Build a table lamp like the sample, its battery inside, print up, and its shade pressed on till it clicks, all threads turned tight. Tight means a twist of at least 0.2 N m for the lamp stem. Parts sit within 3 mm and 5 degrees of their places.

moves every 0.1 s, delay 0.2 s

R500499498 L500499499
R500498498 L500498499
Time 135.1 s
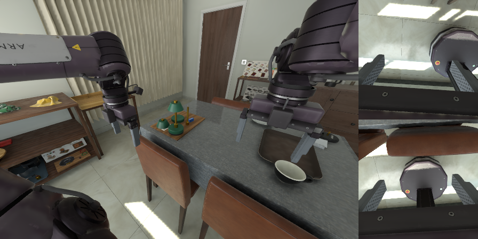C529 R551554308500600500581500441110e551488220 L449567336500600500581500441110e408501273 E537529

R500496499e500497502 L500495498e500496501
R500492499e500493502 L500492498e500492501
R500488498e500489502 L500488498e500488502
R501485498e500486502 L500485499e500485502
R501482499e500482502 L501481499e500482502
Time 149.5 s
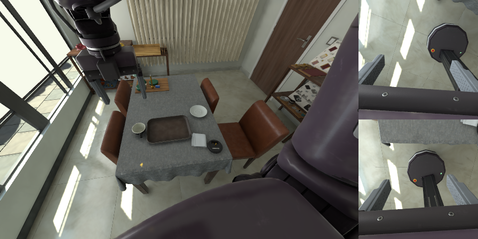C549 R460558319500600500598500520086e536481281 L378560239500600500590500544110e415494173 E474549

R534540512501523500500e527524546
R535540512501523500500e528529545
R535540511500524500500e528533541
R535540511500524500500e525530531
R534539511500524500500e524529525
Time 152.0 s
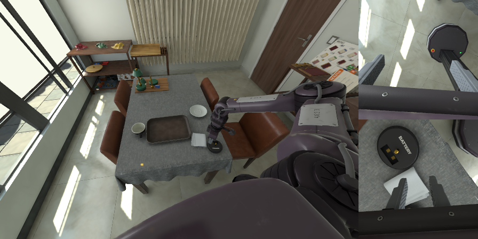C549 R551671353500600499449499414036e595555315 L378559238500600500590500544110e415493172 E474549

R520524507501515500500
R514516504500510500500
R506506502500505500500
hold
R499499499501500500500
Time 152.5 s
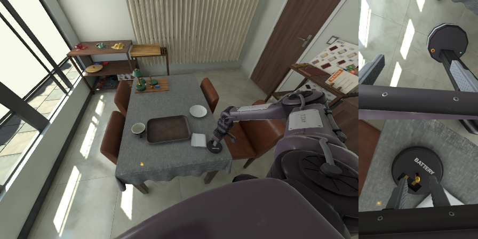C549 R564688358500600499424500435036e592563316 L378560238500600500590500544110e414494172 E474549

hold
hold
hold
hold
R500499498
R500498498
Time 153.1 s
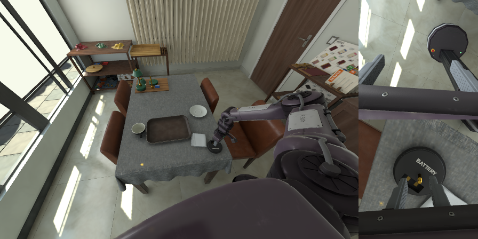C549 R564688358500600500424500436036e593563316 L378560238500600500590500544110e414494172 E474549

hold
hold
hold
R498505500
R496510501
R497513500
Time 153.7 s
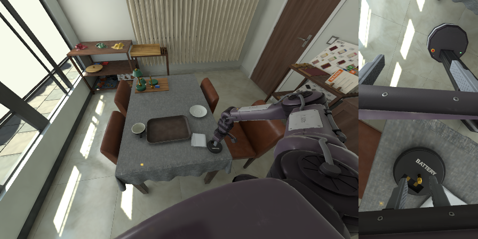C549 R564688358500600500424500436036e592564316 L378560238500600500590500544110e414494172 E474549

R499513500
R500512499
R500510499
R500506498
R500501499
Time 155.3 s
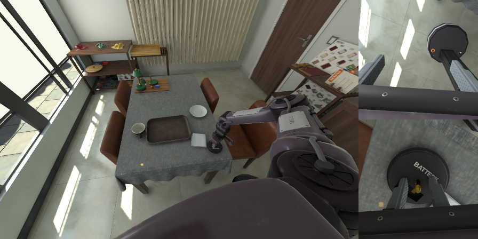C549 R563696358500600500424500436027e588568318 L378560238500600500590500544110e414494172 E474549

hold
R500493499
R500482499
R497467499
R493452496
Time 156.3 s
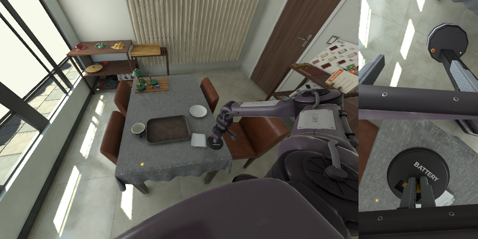C549 R556675355499600500430500429007e597558312 L378559238500600500590500544110e414494172 E474549

R455483476500479500500
R455483476500480500500
R456483475500480500500
R456483475500480500500
R456483475500480501500
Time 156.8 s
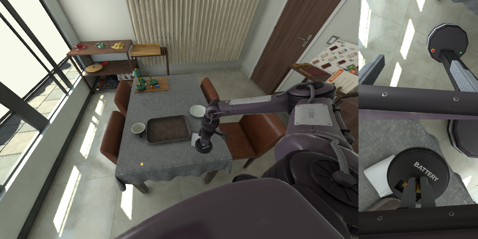C549 R533665343500600500462500407007e591556318 L378559238500600500590500544110e414494172 E474549

R458484476500481501500e469494517
R462486479500482500500
R468487483500485500500
R478490487499490500500
R488493492500494500500
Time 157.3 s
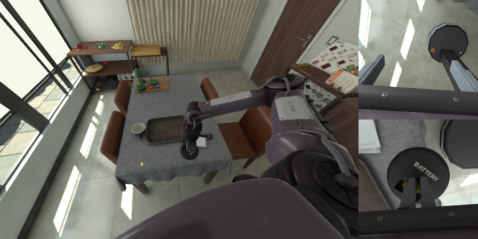C549 R508658329500600500502500400007e573555328 L378560238500600500590500544110e415494172 E474549

hold
hold
hold
hold
R500497499
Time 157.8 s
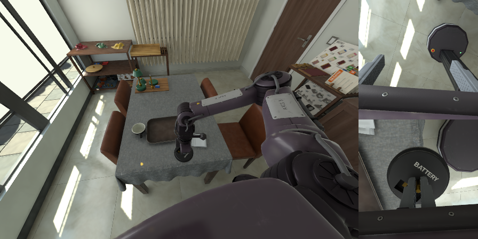C549 R504656327500600500509500400007e570555329 L378560238500600500590500544110e415494171 E474549

hold
B500502499
B501505496
B502510492
B502514489
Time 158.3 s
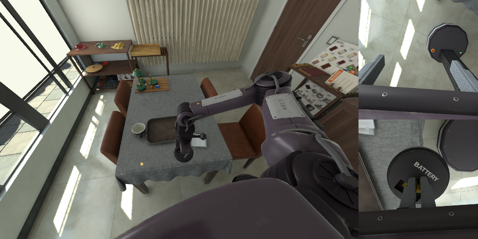C549 R503657327500600500509500400007e569555329 L378560238500600500590500544110e414494171 E474549

B502517487
B503521485
B504525481
B505528478
B505531476
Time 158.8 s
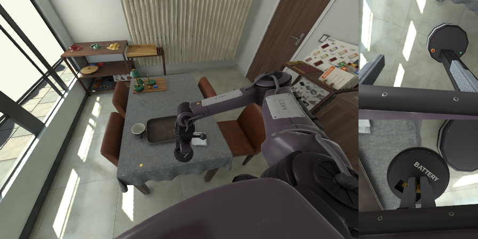C549 R503657327500600500509500400007e569555329 L378560238500600500590500544110e414494171 E474549

B506535473
B506538470
B507541468
B508545466
B508547464
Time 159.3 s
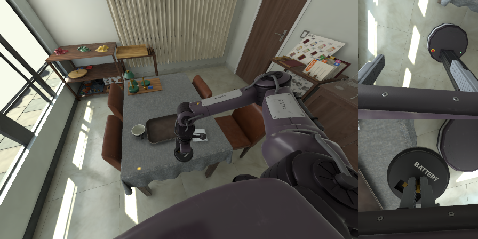C549 R503657327500600500509500400007e568555327 L378560238500600500590500544110e411494172 E474549

B509550462
B509552460
B510554458
B510556456
B511559455
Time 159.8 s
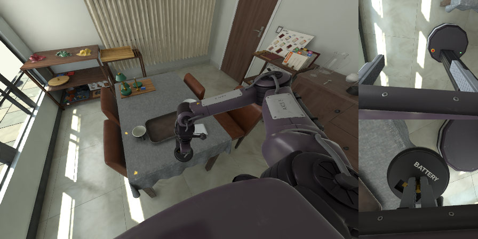C549 R503657327500600500509500400007e568555327 L378560238500600500590500544110e411494172 E474549

B511560454
B511561453
B512562452
B512564451
B512564450
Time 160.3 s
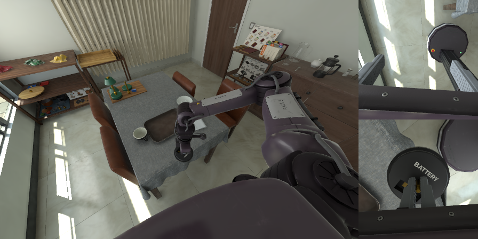C549 R503657327500600500509500400007e568555327 L378560238500600500590500544110e410494173 E474549

B512565450
B512565449
B512566449
B512565449
B513565450
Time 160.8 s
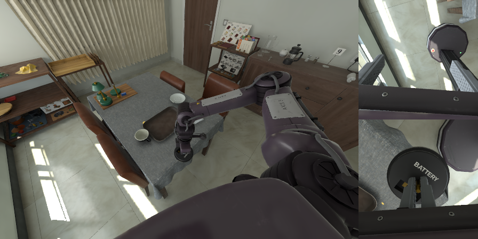C549 R503657327500600500509500400007e569555329 L378560238500600500590500544110e414494172 E474549

B513564450
B512564451
B511563452
B511561453
B511560454
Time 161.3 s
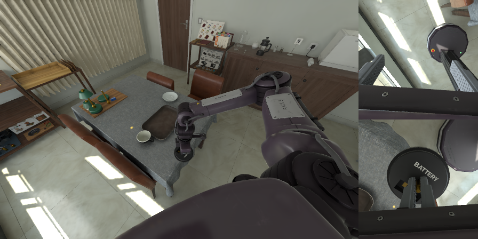C549 R503657327500600500509500400007e568555327 L378560238500600500590500544110e410494172 E474549

B511558455
B510556456
R501497500 B510554458
B509552460
B509550462
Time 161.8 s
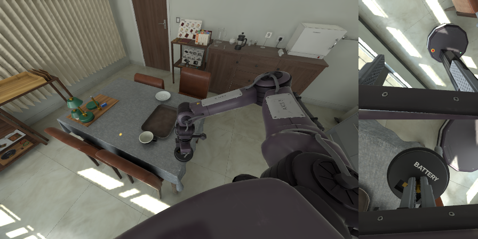C549 R504656327500600500509500400007e569555327 L378560238500600500590500544110e411494172 E474549

B508547464
B508544466
B507541468
B506538470
B506534473
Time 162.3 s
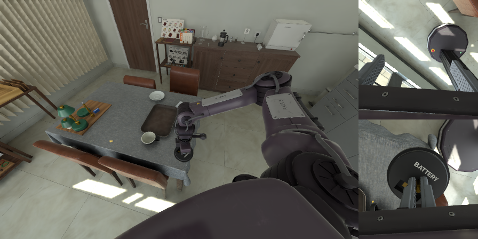C549 R504656327500600500509500400007e570555330 L378560238500600500590500544110e415494172 E474549

B505531476
B504528479
B504525481
B503521484
B502517487
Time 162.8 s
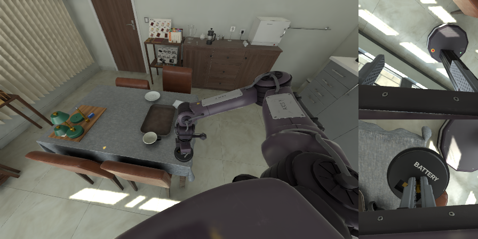C549 R504656327500600500509500400007e570555329 L378560238500600500590500544110e415494171 E474549

B502513490
B502509493
B501505496
hold
B501502499
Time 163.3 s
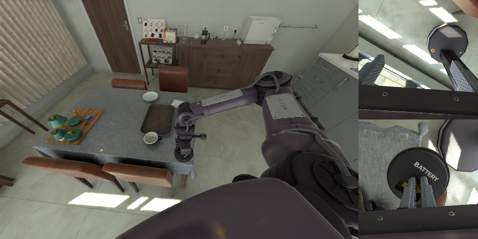C549 R504656327500600500509500400007e570555329 L378560238500600500590500544110e415494172 E474549

B502505499
B503509498
B504512498
B506515497
B508518496
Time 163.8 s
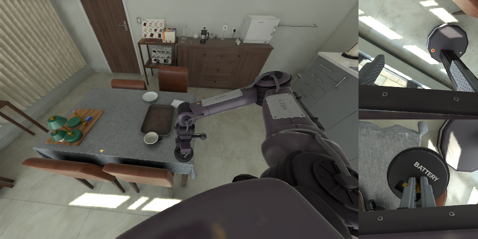C549 R503657327500600500509500400007e568555329 L378560238500600500590500544110e413494171 E474549

B509522495
B509525495
B510527494
B512530493
B513533493
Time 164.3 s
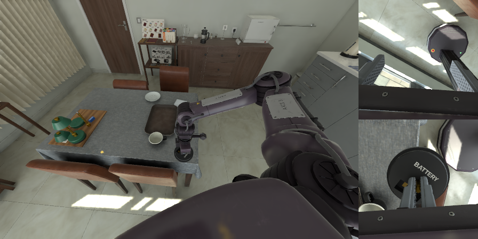C549 R503657327500600500509500400007e569555329 L378560238500600500590500544110e414494171 E474549

B514535492
B515538492
B516541491
B517544490
B518546490
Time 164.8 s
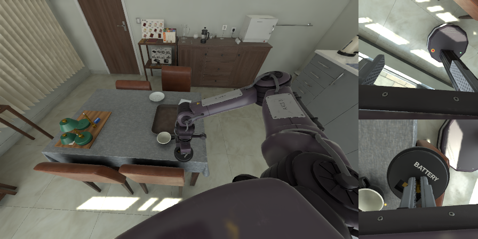C549 R503657327500600500509500400007e567555329 L378560238500600500590500544110e411494172 E474549

B519548490
B520550489
B521552488
B521554488
B522556488
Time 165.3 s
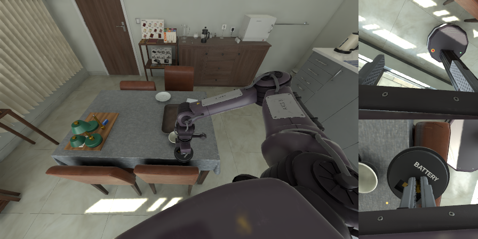C549 R503656327500600500509500400007e569555329 L378560238500600500590500544110e414494172 E474549

B523558488
B524560487
B524561486
B525562486
B525562487
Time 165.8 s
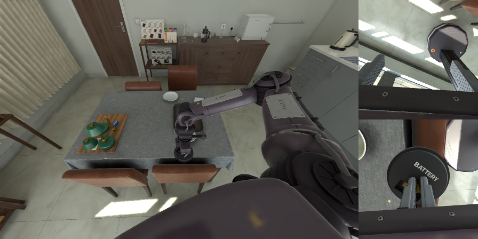C549 R503656327500600500509500400007e566555329 L378560238500600500590500544110e410494172 E474549

B525563486
B526565486
B526566486
B526566486
B526566485
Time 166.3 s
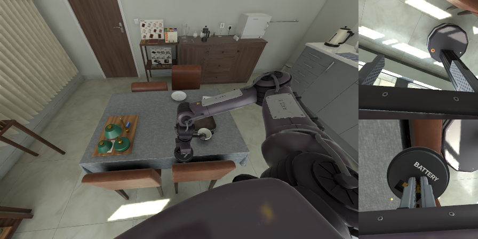C549 R503656327500600500509500400007e569555329 L378560238500600500590500544110e414494172 E474549

B527566485
B527566485
B526566486
B526566486
B526565486
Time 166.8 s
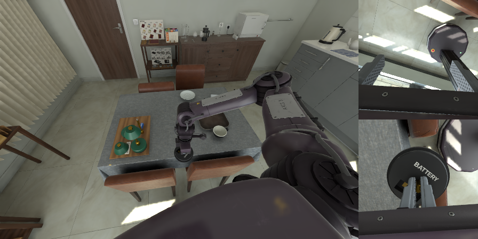C549 R504656327500600500509500400007e570555329 L378560238500600500590500544110e415494172 E474549

B526564486
B525563486
B525563486
B525561486
B524560487
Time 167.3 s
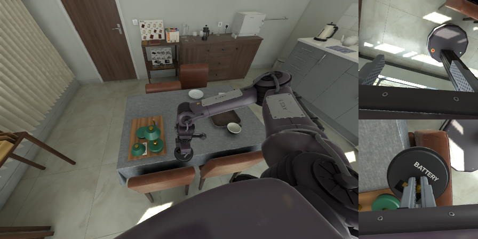C549 R504656327500600500509500400007e570555329 L378560238500600500590500544110e415494172 E474549

B523559487
B523558487
B522556488
B521554489
B520552489
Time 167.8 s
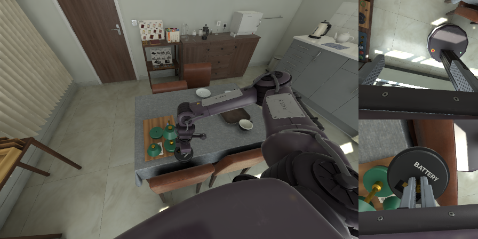C549 R504656327500600500509500400007e567555329 L378560238500600500590500544110e411494172 E474549

B520550489
B519547489
B518545490
B517543490
B516541491
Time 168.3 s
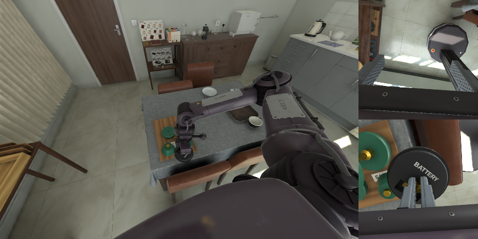C549 R504656327500600500509500400007e568555329 L378560238500600500590500544110e412494172 E474549

B515538492
B514535493
B513532493
B512530493
B510527494
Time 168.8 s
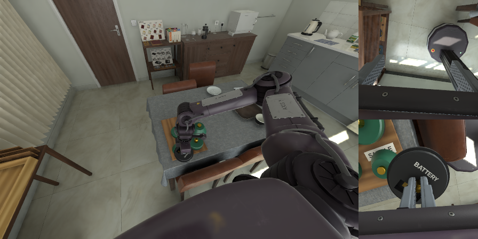C549 R504656327500600500509500400007e569555329 L378560238500600500590500544110e413494172 E474549

B509524495
B508521495
B507518496
B506514497
B504511498
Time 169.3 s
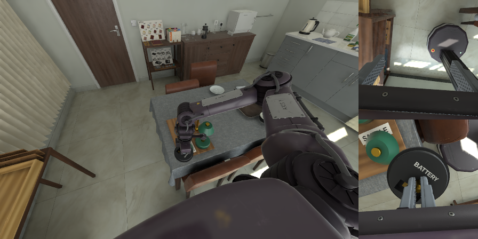C549 R504656327500600500509500400007e569555329 L378560238500600500590500544110e414494171 E474549

B503508498
B502505499
hold
hold
hold
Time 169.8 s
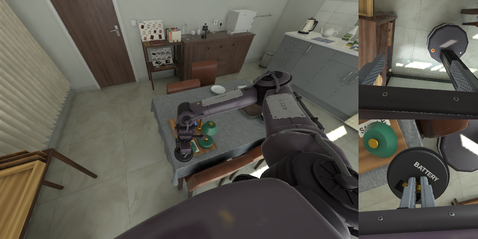C549 R504656327500600500509500400007e570555329 L378560238500600500590500544110e415494171 E474549

B501501499
B504504495
B508508489
B511513484
B515517479
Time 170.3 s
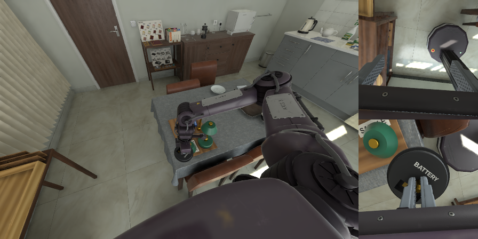C549 R503656327500600500509500400007e569555329 L378560238500600500590500544110e412494173 E474549

B519520474
B523524469
B526527465
B529530460
B532533456
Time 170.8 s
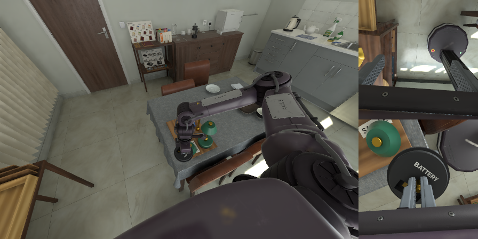C549 R503656327500600500509500400007e569555329 L378560239500600500590500544110e411494174 E474549

B535537452
B538539449
B541541445
B543544442
B545546439
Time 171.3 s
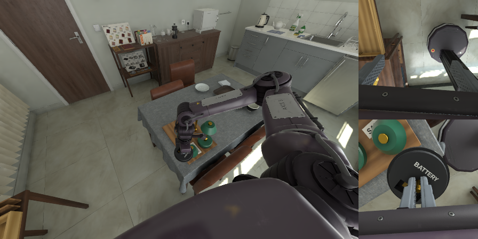C549 R503656327500600500509500400007e569555329 L378560239500600500590500544110e410494175 E474549

B547547437
B549548435
B551550433
B551550432
B551551431
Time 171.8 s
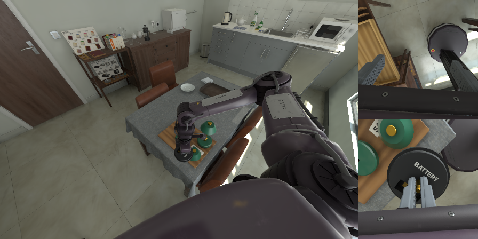C549 R503656327500600500509500400007e569555329 L378560239500600500590500544110e409494176 E474549

B552551431
B552551431
B552551431
B551551432
B550550433
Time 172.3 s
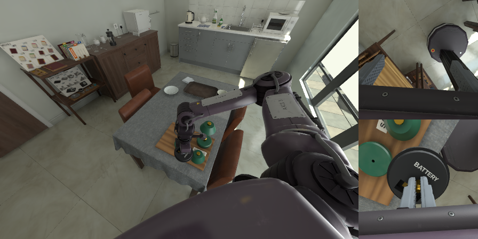C549 R504656327500600500509500400007e569555329 L378560239500600500590500544110e410494176 E474549

B549548435
B547547437
B545545439
B543543441
B542542445
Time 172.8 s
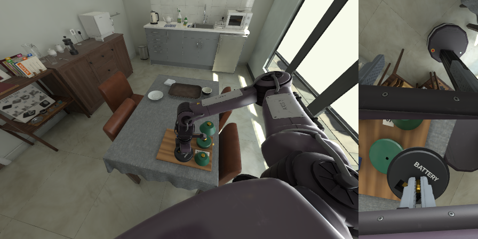C549 R504656327500600500509500400007e570555329 L378560238500600500590500544110e415494172 E474549

B539539449
B535536452
B532533455
B529531460
B526528465
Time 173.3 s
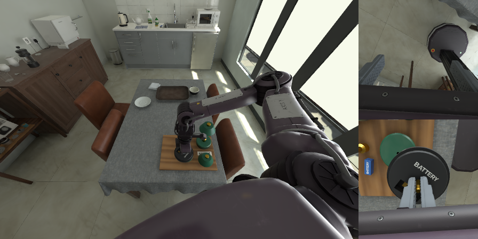C549 R504656327500600500509500400007e570555328 L378560238501600500590500544110e413494173 E474549

B522524469
B519520473
B515516479
B512512484
B508509489
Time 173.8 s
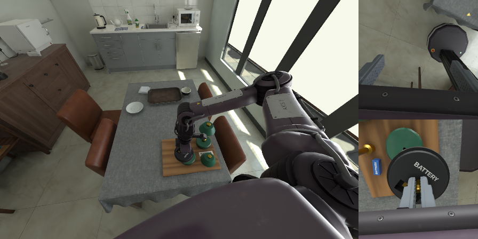C549 R504656327500600500509500400007e571555329 L378560238500600500590500544110e416494171 E474549

B504505494
hold
hold
hold
hold
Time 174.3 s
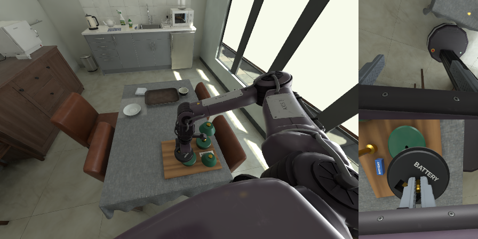C549 R504656326500600500509500400007e570555329 L378560238500600500590500544110e415494171 E474549

hold
hold
hold
hold
hold
